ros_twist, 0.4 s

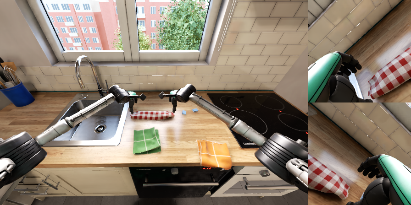R 621 -111 276, 14 2 -99, 99 7 15, 69, tips 15 5 124, 21 89 125, 4 89 125, -12 89 122, -28 91 109. L 618 123 270, 13 -1 -99, -99 11 -13, 68, tips 15 -5 125, 21 -88 125, 4 -88 125, -13 -90 122, -28 -91 109. Base. Head 0 39. Camera 88 -1 732, 77 0 -63, 0 -100 0

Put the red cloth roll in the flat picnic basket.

right_twist: {linear: {x: 0.041, y: 0.001, z: -0.073}, angular: {x: -0.01, y: 0.16, z: -0.02}}
right_gripper: {position: 0.076}
right_thumb: {thumb_x: 0.000, thumb_y: -0.009, thumb_z: 0.000}
right_index: {index_x: 0.000, index_y: 0.011, index_z: 0.000}
right_middle: {middle_x: 0.000, middle_y: 0.011, middle_z: 0.000}
right_ring: {ring_x: 0.000, ring_y: 0.009, ring_z: 0.000}
right_little: {little_x: 0.000, little_y: 0.009, little_z: -0.003}
left_twist: {linear: {x: 0.036, y: 0.001, z: -0.067}, angular: {x: 0.02, y: 0.16, z: 0.01}}
left_gripper: {position: 0.084}
left_thumb: {thumb_x: 0.000, thumb_y: 0.019, thumb_z: 0.000}
left_index: {index_x: 0.000, index_y: -0.015, index_z: 0.000}
left_middle: {middle_x: 0.000, middle_y: -0.019, middle_z: 0.001}
left_ring: {ring_x: 0.000, ring_y: -0.018, ring_z: 0.000}
left_little: {little_x: 0.000, little_y: -0.015, little_z: -0.005}
cmd_vel: {linear: {x: 0.000, y: 0.000}, angular: {z: 0.000}}
head: {pan: 0.00, tilt: 0.00}
